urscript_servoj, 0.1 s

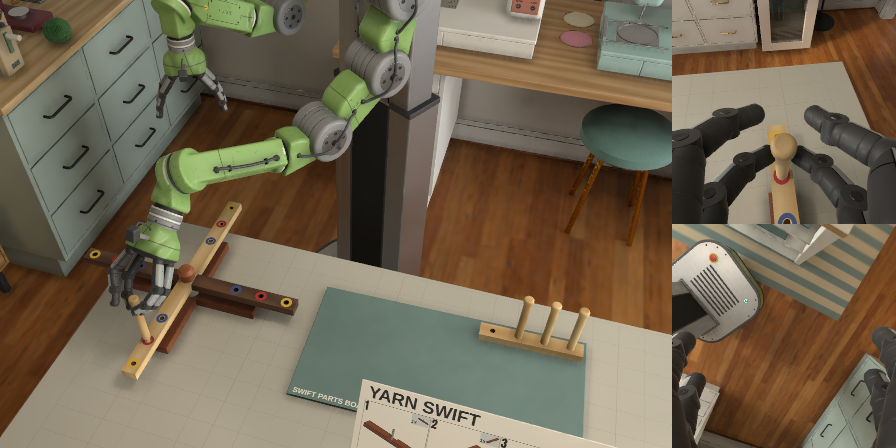R joints -2 -59 88 92 108 164 141, 336 -188 1065, 5 4 -100, 84 -54 2, 126, tips 18 -74 147, 18 74 147, -18 74 147, -18 -74 147. L joints -7 12 30 63 135 69 -76, 732 199 1029, 73 28 -62, 36 -93 0, 29, tips 18 22 147, 18 -22 147, -18 -13 148, -18 13 148. Torso joints 821. Base. Camera 968 1012 1991, -47 -52 -71, -74 68 -1
servoj([-0.0328, -1.0337, 1.5382, 1.5981, 1.8811, 2.8592, 2.4668]) # right
rq_move(0) # right
set_thumb([0.018, -0.074, 0.147]) # right
set_index([0.018, 0.074, 0.147]) # right
set_middle([-0.018, 0.074, 0.147]) # right
set_ring([-0.018, -0.074, 0.147]) # right
servoj([-0.1304, 0.2029, 0.5159, 1.1036, 2.3615, 1.2128, -1.3340]) # left
rq_move(197) # left
set_thumb([0.018, 0.022, 0.147]) # left
set_index([0.018, -0.022, 0.147]) # left
set_middle([-0.018, -0.013, 0.148]) # left
set_ring([-0.018, 0.013, 0.148]) # left
set_torso([0.821])
set_base([0.000, 0.000, 0.0000])

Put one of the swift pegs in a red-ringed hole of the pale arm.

servoj([-0.1288, 0.2100, 0.5072, 1.0918, 2.3631, 1.2060, -1.3305]) # left
set_index([0.018, -0.023, 0.147]) # left
set_middle([-0.018, 0.001, 0.142]) # left
set_ring([-0.018, -0.002, 0.142]) # left
